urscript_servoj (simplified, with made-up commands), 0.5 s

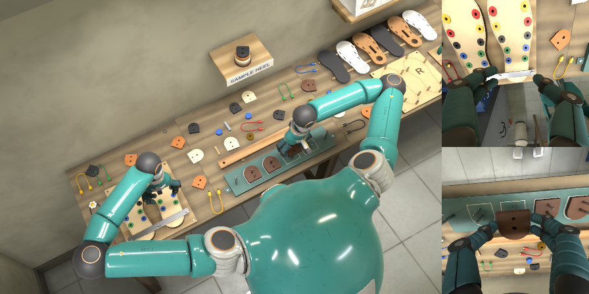R joints 78 71 -56 142 82 -91 -1, 336 -177 89, 8 3 -100, 2 100 3, 52, tips 0 -37 145, 12 32 147, -12 32 147. L joints 95 97 -73 130 -80 82 -45, 374 303 143, 0 0 -100, -18 -98 0, 59, tips 0 39 146, 12 -37 147, -12 -38 147. Torso joints 435. Base. Camera -219 316 1475, 44 -17 -88, -47 -88 -6
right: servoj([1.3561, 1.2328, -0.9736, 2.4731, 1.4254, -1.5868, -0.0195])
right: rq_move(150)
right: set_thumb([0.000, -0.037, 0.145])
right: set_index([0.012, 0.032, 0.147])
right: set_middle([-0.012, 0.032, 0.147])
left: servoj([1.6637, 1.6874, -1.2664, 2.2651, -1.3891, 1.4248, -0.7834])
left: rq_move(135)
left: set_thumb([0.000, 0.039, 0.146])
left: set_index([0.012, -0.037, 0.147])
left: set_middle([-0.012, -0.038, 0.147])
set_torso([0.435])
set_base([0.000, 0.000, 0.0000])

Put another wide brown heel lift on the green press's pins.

right: servoj([1.3474, 1.2287, -0.9762, 2.4675, 1.4239, -1.5788, -0.0233])
right: rq_move(185)
right: set_thumb([0.000, -0.026, 0.144])
right: set_index([0.012, 0.021, 0.145])
right: set_middle([-0.012, 0.024, 0.146])
left: servoj([1.6632, 1.6876, -1.2668, 2.2648, -1.3892, 1.4239, -0.7841])
left: rq_move(136)
left: set_thumb([0.000, 0.038, 0.145])
left: set_middle([-0.012, -0.037, 0.147])
